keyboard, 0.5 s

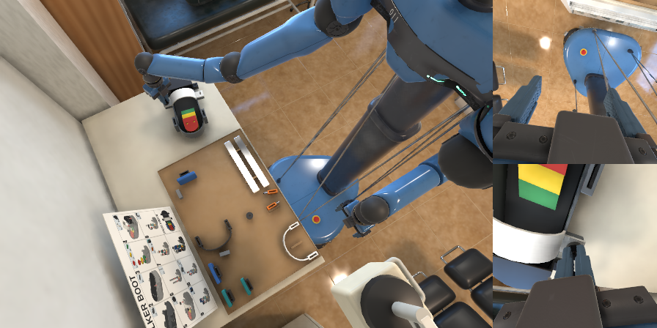R -357 1019 659, 0 100 -1, -65 0 -76, 7. L 353 1017 148, 0 100 0, -50 0 87, 94. Base. Camera 1121, -1 94 34, 100 1 0

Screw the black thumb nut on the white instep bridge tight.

R> f6 e18
